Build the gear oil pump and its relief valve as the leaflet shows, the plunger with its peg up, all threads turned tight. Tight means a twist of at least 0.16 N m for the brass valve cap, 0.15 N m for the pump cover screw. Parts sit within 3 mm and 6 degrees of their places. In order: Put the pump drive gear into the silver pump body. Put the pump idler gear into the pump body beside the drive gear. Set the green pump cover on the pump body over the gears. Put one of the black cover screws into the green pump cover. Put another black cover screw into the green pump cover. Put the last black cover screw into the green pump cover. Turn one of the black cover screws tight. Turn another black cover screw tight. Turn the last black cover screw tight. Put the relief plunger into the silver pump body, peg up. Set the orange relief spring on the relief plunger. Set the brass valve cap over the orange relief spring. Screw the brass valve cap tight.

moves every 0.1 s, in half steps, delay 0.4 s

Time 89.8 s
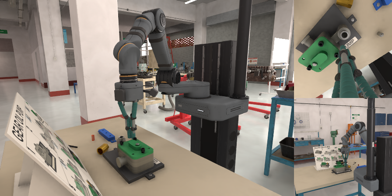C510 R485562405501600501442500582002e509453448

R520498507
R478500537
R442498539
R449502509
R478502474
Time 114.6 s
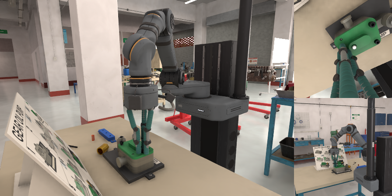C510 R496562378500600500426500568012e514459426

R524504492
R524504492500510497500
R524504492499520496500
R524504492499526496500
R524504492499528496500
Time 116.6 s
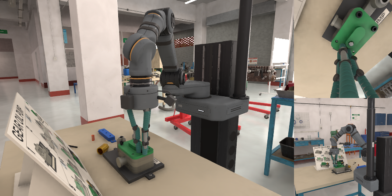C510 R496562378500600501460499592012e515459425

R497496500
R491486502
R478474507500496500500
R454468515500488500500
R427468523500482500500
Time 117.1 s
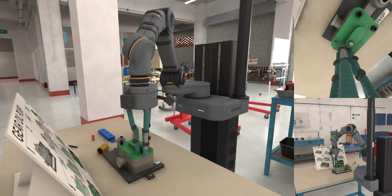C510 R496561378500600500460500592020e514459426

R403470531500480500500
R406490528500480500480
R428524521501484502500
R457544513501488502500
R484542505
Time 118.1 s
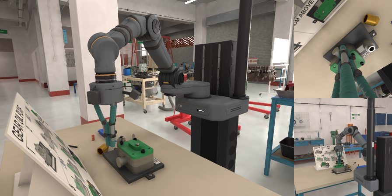C510 R470559385501600501442500581003e501464430

R511500562
R508500554
R490500533
R472498483
R480502430
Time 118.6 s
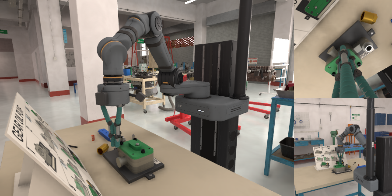C510 R472561391498600499442500581002e504459435

R505502421
R527500462
R530498510
R515498536
R504500545
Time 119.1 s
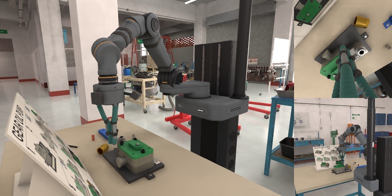C510 R469561391501600500442500581002e500462434

R511502562
R508500554
R489500536
R472500483
R480504430
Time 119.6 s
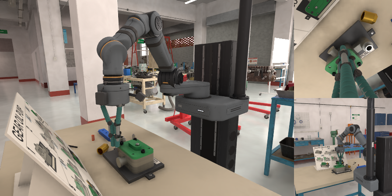C510 R472561391498600499442500581002e503459435

R505502421
R527500462
R530498510
R515498536
R504500545
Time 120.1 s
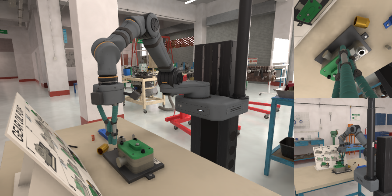C510 R469561394501600500442500581002e500462434

R511502564
R508500557
R490500533
R473498480
R481502429
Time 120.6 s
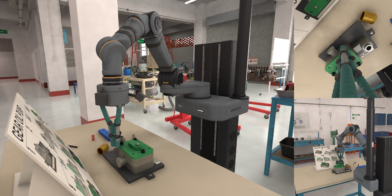C510 R472561391499600500442499581002e503460434

R504502422
R525500464
R528498511
R516498538e508482537
R507500545
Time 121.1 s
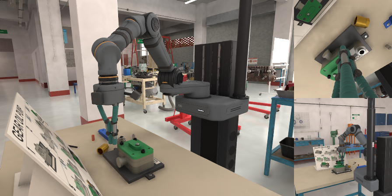C510 R469561391501600500442500581002e501462434

R511502564
R508500554
R488500534
R472498483
R483504435
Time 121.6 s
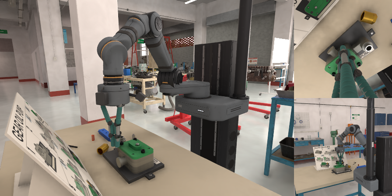C510 R472561391498600499442500581002e503460436

R508502424
R529500463
R530498507
R514498532
R503500540
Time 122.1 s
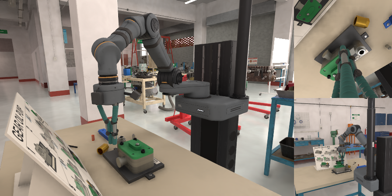C510 R469562392501600500442500581002e500462434

R508502554
R507502550
R490502527
R480500510
R480500500
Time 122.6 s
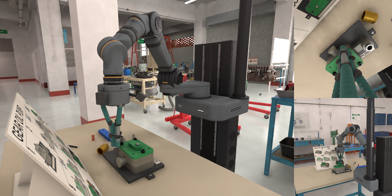C510 R472561390498600498442500581002e503460435

hold
hold
hold
R503500460
R507500430
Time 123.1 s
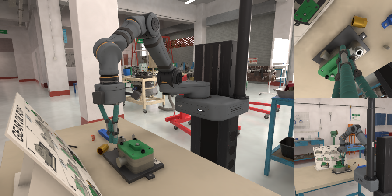C510 R469561396500600500442500581002e501460438

R523502448
R533502490
R521498524
R507498535
R501500534
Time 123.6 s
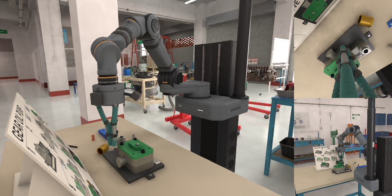C510 R470561389501600501442500581002e501463432

hold
R515500514
hold
hold
R512500516
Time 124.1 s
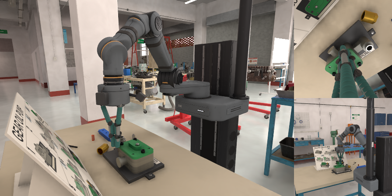C510 R472561390498600499442500581002e503460435

R508500531
R494500535
R483500520
R482500466
R493504440
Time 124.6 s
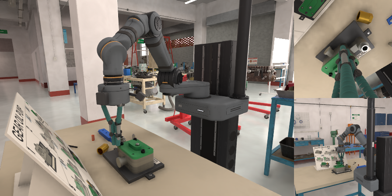C510 R473561392498600499442500581002e503459436

R503504460
hold
hold
hold
hold
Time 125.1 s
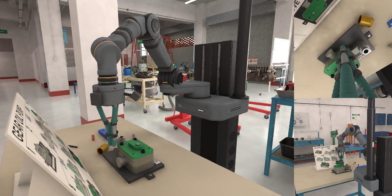C510 R470562389501600501442500581002e501462432

R500500490
R504500485
R518500491
R530500507
R524498525
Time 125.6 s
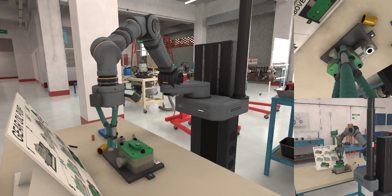C510 R470562388500600500442500581002e501463432

R507500532
R502500533
hold
R503502530
hold
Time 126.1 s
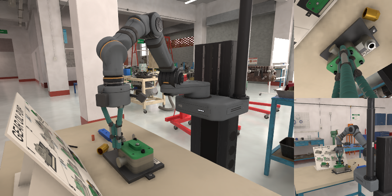C510 R474561387499600499442500581002e504461433

R502500529
R491496524
R481492522508502497518
R488484524
R507478522506496501500
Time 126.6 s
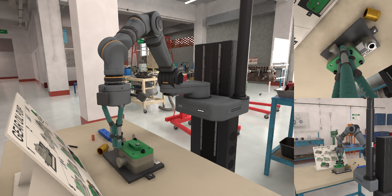C510 R474561387499600497442502581002e504460435

R526486511503486500500
R529500506503478500500
R516512505501478502500
R504516502500484500500
R500516500
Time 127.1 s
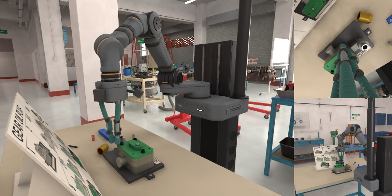C510 R473558392500600499442501581015e503459436

R499510498
R500506500
R500502500500500500500
hold
R500500500500500500480
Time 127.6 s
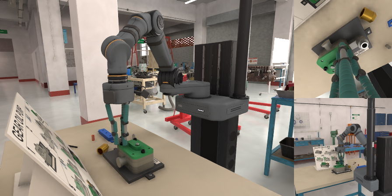C510 R477561392500600500430500571020e505458436

hold
hold
hold
hold
hold
